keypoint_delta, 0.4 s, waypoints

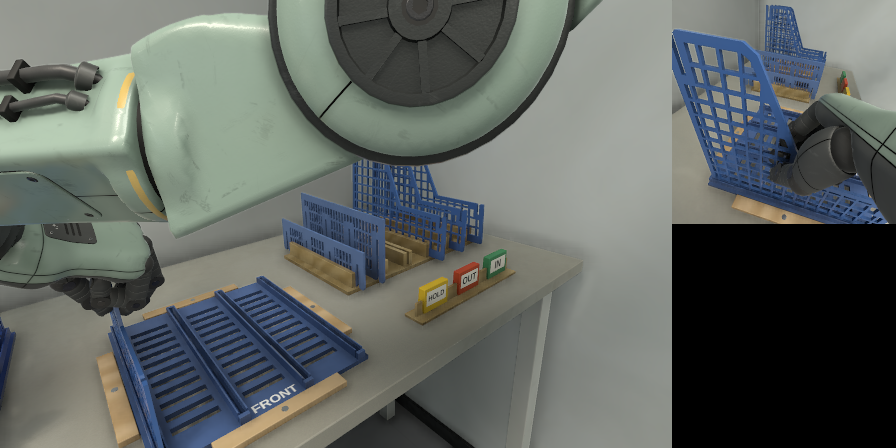R -271 212 395, -25 87 42, 82 -5 58, 0, tips 20 46 149, 31 65 150, 8 66 150, -13 51 67. Camera 325, -1 31 95, 100 5 0

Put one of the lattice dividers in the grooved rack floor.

R500500500494501496505500504t500495500i500504500m500504500r500498500
